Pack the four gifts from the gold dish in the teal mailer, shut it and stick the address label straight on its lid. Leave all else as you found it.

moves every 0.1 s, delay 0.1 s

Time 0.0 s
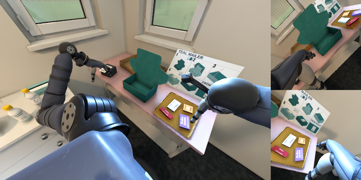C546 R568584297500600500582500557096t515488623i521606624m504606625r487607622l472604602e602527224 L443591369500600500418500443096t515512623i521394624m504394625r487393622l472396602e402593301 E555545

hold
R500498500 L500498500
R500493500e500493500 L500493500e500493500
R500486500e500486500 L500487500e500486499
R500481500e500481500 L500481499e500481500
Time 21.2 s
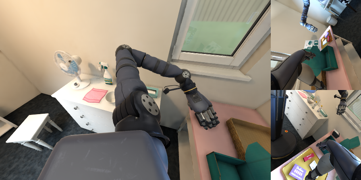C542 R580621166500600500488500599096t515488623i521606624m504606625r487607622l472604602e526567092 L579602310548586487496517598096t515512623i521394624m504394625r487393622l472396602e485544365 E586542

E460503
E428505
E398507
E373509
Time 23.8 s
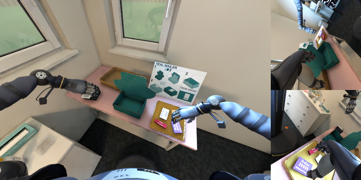C548 R574647308500600499400500500073t515504625i521592626m504594625r488593622l473594607e632578245 L429609344519586546405505530073t515496625i521408626m504407625r488406622l473406607e366568264 E502548

R505527505t500495499i500502499m500499500 L506516544503511506500t500504499i500498499m500501500
L506515544502511506500
Rt500493499i500503499 L506516543502511506500t500507499m500499500
R500499499 L506514540503510506500i500499500
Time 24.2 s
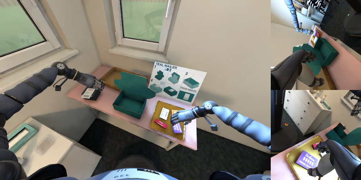C548 R576657310500600500400500501074t515503624i521592625m504592625r488593622l473594607e631581246 L432616364520587545411496546073t515497624i521408625m504409625r488407622l473406607e380574285 E502548

L504508525
L501502508501501502500
hold
hold
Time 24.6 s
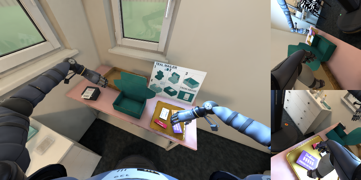C548 R576657309500600500400500501075t515502624i521592625m504592625r488593622l473594607e631581246 L433619373519587546415491552076t515498624i521408625m504408625r488407622l473406607e385575291 E502548

hold
hold
L500501501
R500500501 L500500501
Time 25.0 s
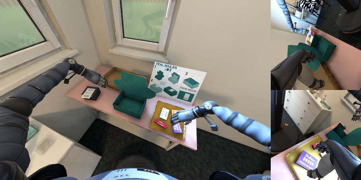C548 R576657309500600500400500501075t515502624i521592625m504592625r488593622l473594607e631581246 L433619373519587546415491552076t515498624i521408626m504408625r488407622l473406607e385575291 E502548

hold
hold
hold
R500509500
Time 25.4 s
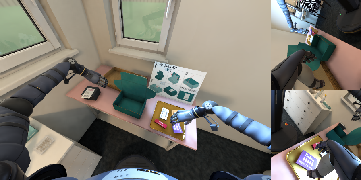C548 R576657310500600500400500501075t515502624i521592625m504592625r488593622l473594607e631581246 L433619373519587546415491552076t515498624i521408626m504408625r488407622l473406607e386575291 E502548

R500519500 L500500500
R500524499
R501524500
R500521500
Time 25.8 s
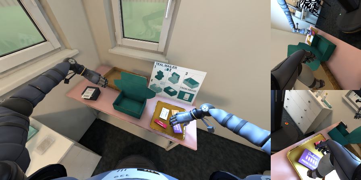C548 R576666310500600500400500501075t515502624i521592625m504592625r488593622l473594607e628586247 L433619373519587546415491552076t515498624i521408626m504408625r488407622l473406607e385575291 E502548

R500515500
R500508499
hold
hold
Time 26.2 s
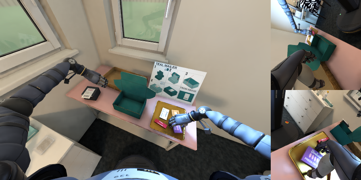C548 R576670310500600500400500501075t515502624i521592625m504592625r488593622l473594607e627588248 L433619373519587546415491552076t515498624i521408626m504408625r488407622l473406607e386575291 E502548

hold
Rt500505500i500495500m500496500r500496500l500491502
Rt500513500i500487500m500488500r500488500l500484502
Rt500513500i500487500r500488500l500489501
Rt500512500i500488500m500488500r500488500l500495500
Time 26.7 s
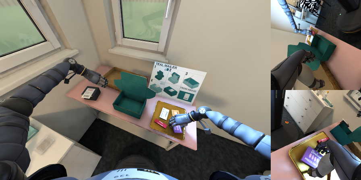C548 R576670310500600500400500501056t515511624i521582625m504583625r488584622l473580609e627588248 L433619373519587546415491552076t515498624i521408626m504408625r488407622l473406607e386575291 E502548

Rt500502500i500499500m500501500r500495500
Rt500508500i500498500m500501500r500499500
Rt500514499i500496500m500501500r500499500
Rt500515499i500494500m500499500
R500498500t500515498i500491499m500495499l500497500
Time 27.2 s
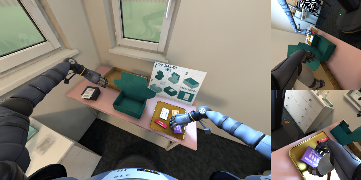C548 R576670310500600500400500501054t515513625i521582626m504582625r487581622l473581609e627588248 L433619373519587546415491552076t515498624i521408626m504408625r488407622l473406607e386575291 E502548

R500488500i500490499
R498477502500501500500t500514498
R488473505500508500500e506486500
R477475509500515500500e504489502
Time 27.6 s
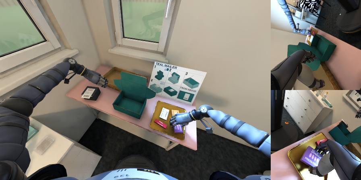C548 R575664310500600500400500503053t515513624i521581625m504581625r487581622l473578609e629584247 L433619373519587546415491552076t515498624i521408626m504408625r488407622l473406607e385575291 E502548

R466479515500522500500
R457484518500527500500
R452486519500529500500
R452486520500529500500
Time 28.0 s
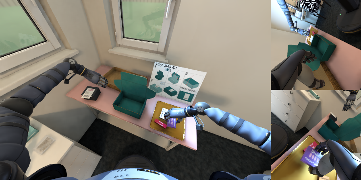C548 R559656317501600500407501537053t515513624i521581625m504581625r487581622l473578609e627587251 L433620373519587546415491552076t515498624i521408626m504408625r488407622l473406607e386575291 E502548

R451486521500529501500
R450486523500530501500
R450487524500531500500
R450489525501531499500
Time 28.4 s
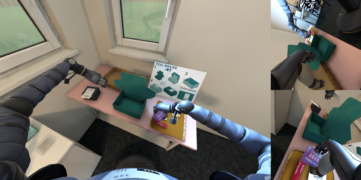C548 R537650327500600499432500574053t515513624i521581625m504581625r487581622l473578609e614601261 L433620373519587546415491552076t515498624i521408626m504408625r488407622l473406607e385575291 E502548

R452491526501530499500
R453493525500530500500
R454495525500531500500
R454497526500531499500
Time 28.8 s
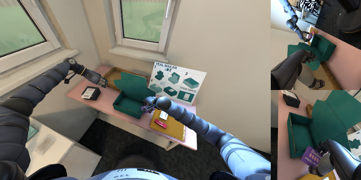C548 R517646338499600500472500596053t515513624i521581625m504581625r487581622l473578609e587616274 L433620373519587546415491552076t515498624i521408626m504408625r488407622l473406607e386575291 E502548

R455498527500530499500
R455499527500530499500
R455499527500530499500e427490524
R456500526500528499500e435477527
